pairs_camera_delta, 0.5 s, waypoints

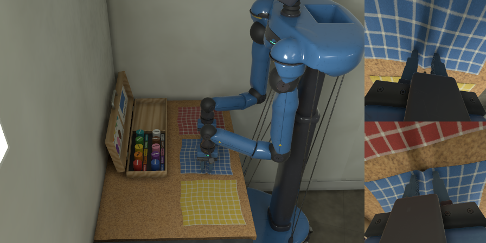R 125 96 2068, -1 79 61, 100 4 -4, 30. L 115 227 1894, -1 80 60, 100 3 -3, 29. Base. Camera 2154, 1 -80 -60

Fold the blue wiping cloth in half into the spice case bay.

R: position x=-1 y=+2 z=+1 rotation rx=-0.5 ry=+0.0 rz=+0.0 grip=-7 | L: position x=-1 y=+2 z=+1 rotation rx=+0.1 ry=+0.0 rz=+0.0 grip=-9 | base forward=+0 left=+0 turn_left=+0.0
